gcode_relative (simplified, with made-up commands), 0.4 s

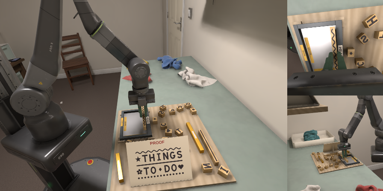R 418 215 61, -1 0 -100, 89 45 -1, 11. Base. Camera 681 -294 519, -38 76 -53, 92 39 -9

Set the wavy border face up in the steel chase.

G91 G1 X0.4 Y2.2 Z-17.1 A0.0 B-0.4 C0.5 S8.6
